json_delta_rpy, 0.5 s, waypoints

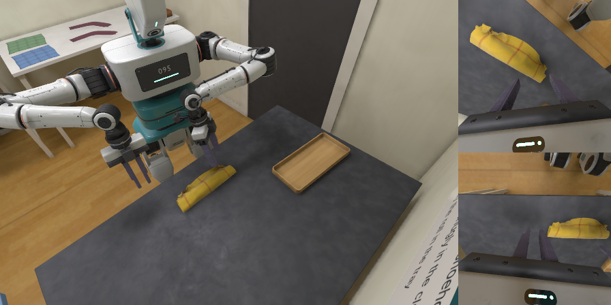R 391 -245 154, 22 2 -98, -3 100 1, 24. L 403 39 112, 23 14 -96, -77 63 -10, 80. Base. Camera 987 -241 836, -58 34 -74, 55 83 -5

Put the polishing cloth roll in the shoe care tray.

{"right": {"position": {"x": -3.3, "y": -20.8, "z": 18.1}, "rotation": {"roll": -0.6, "pitch": 3.8, "yaw": -1.4}}, "left": {"position": {"x": 31.4, "y": -41.7, "z": 1.4}, "rotation": {"roll": -7.0, "pitch": 9.1, "yaw": 31.9}}, "base": {"forward": 0.0, "left": -0.1, "turn_left": 0.0}}
